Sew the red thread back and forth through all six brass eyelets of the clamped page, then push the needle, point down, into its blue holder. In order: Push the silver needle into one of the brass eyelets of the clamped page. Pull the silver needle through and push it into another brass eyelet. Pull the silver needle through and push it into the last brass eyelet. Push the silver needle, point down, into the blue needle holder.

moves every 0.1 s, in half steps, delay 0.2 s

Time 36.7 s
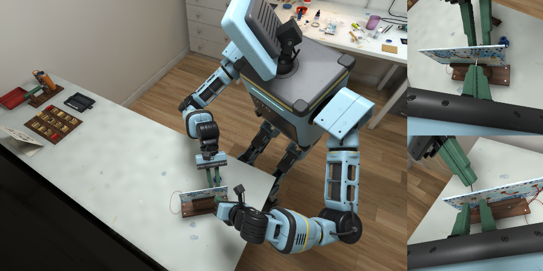C551 R501701345510571430401500485018e474697449 L501701332455562564586549513001e599691306

R520510503 L533518476
R516508499 L528516492
R507504499 L517508500
L504502501
R500500500
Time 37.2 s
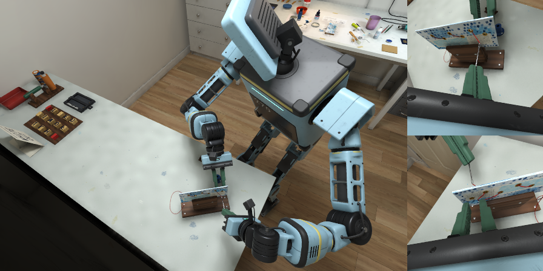C551 R506704346510571430401500485018e476699449 L508704324455562564586549512001e606691305

L499500501500502500500
L500500500
hold
L500500503
R501500499 L500500511
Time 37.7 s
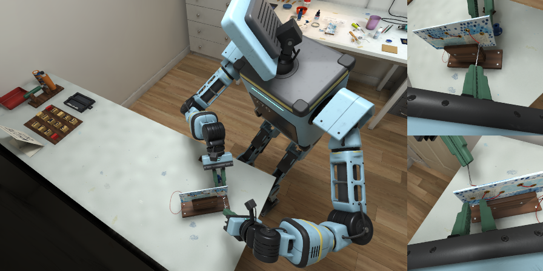C551 R506704346510571430401500485018e476699449 L509704324456562565586549512001e605691305

L499500521
R503500497 L497500525
L496500527
L496502530
L494502534
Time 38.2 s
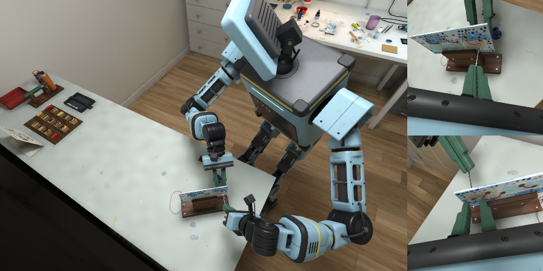C551 R506704346510571430401500485018e476699449 L508704330456562565586549512001e606692306

L493500535
L493498538
L494500531
L497500523
hold
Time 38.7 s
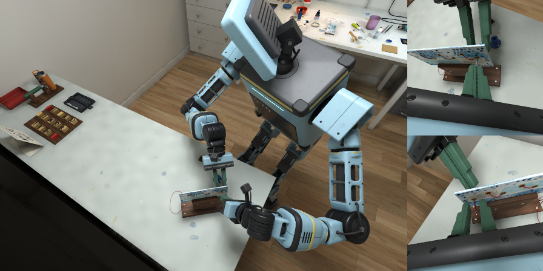C551 R506704346510571430401500485018e476699449 L506704339456562565586549512001e604694307

L500500503
hold
hold
R500500500500500500483
hold
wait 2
